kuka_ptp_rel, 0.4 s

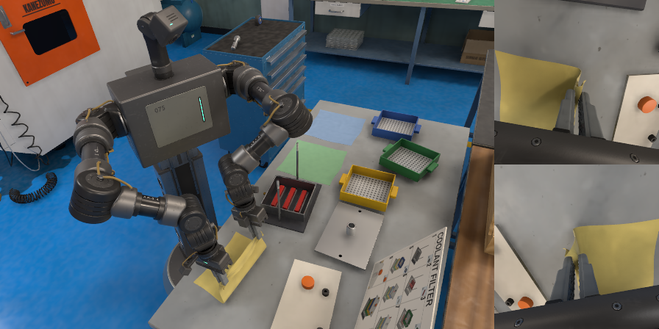R joints 97 15 -124 98 -50 -8 -125, 556 -113 87, 21 10 -97, -87 -43 -23, 8. L joints 97 0 -121 107 -67 -12 132, 468 66 85, 21 10 -97, 88 42 23, 7. Torso joints 792. Base. Camera 1153 -276 1041, -69 34 -64, 51 86 -9

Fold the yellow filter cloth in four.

R: PTP_REL {A1 -2.18, A2 4.71, A3 -1.43, A4 10.07, A5 2.90, A6 -12.02, A7 1.69}
R: GRIP(6.6)
L: PTP_REL {A1 -2.76, A2 -7.06, A3 -1.40, A4 3.19, A5 -4.82, A6 -5.68, A7 11.67}
L: GRIP(6.3)
